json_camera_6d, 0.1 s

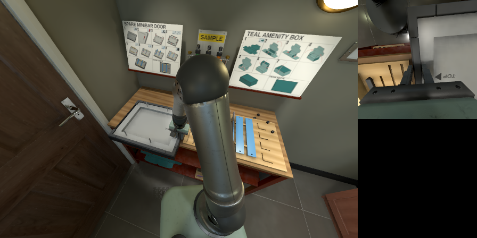R 4 112 757, 0 65 76, -95 -24 20, 25. Base. Camera 697, 0 -66 -76
{"arm": {"position": [0.004, 0.112, 0.757], "rotation": [-0.311, 0.718, -0.622, -0.951, -0.235, 0.203], "gripper": 0.025}, "base": [0.000, 0.000, 0.000]}

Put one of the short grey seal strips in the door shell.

{"arm": {"position": [0.023, 0.097, 0.746], "rotation": [-0.310, 0.720, -0.621, -0.951, -0.237, 0.200], "gripper": 0.025}, "base": [0.000, 0.000, 0.000]}
